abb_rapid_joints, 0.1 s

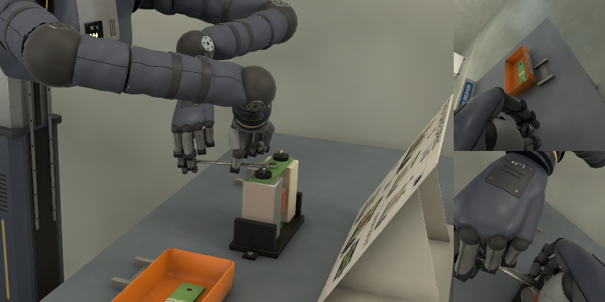R joints 83 33 -96 79 129 -70 -75, 499 -78 129, -14 4 -99, -37 93 9, 10, tips 17 29 106, 18 64 107, 7 44 74, -10 40 66, -22 39 60. L joints 79 15 -94 111 50 -60 34, 419 -111 129, 13 5 -99, -37 93 0, 7, tips 15 -36 125, 24 -58 125, 6 -58 125, -10 -40 66, -22 -39 59. Torso joints 727. Base. Camera 1103 -1195 585, -46 83 -32, 87 50 3
T_ROB_R: MoveAbsJ [82.8,32.6,-95.9,78.9,129.4,-70.2,-74.9], vmax, fine, tool0;
T_ROB_R: g_MoveTo 10.1;
T_ROB_R: Set_thumb [17.4,29.0,106.2];
T_ROB_R: Set_index [17.6,64.5,107.5];
T_ROB_R: Set_middle [6.6,43.6,73.9];
T_ROB_R: Set_ring [-9.7,40.4,65.8];
T_ROB_R: Set_little [-21.6,38.7,59.8];
T_ROB_L: MoveAbsJ [78.6,14.9,-94.0,111.4,50.5,-59.8,33.9], vmax, fine, tool0;
T_ROB_L: g_MoveTo 6.9;
T_ROB_L: Set_thumb [14.9,-35.7,124.7];
T_ROB_L: Set_index [23.7,-57.6,125.4];
T_ROB_L: Set_middle [6.0,-57.6,125.0];
T_ROB_L: Set_ring [-9.8,-40.3,65.8];
T_ROB_L: Set_little [-21.6,-39.0,59.2];
Set_torso [727.4];
Set_base [0.0,0.0,0.0];

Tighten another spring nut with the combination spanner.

T_ROB_R: g_MoveTo 4.7;
T_ROB_R: Set_thumb [17.4,34.0,106.2];
T_ROB_R: Set_index [17.6,59.5,107.5];
T_ROB_R: Set_middle [6.6,43.6,73.4];
T_ROB_R: Set_ring [-9.8,40.6,65.7];
T_ROB_R: Set_little [-21.1,38.7,59.0];
T_ROB_L: g_MoveTo 6.6;
T_ROB_L: Set_thumb [14.3,-35.7,124.7];
T_ROB_L: Set_index [24.1,-58.2,126.0];
T_ROB_L: Set_middle [6.0,-57.5,124.9];
T_ROB_L: Set_ring [-9.8,-40.4,65.7];
T_ROB_L: Set_little [-21.4,-39.1,59.6];
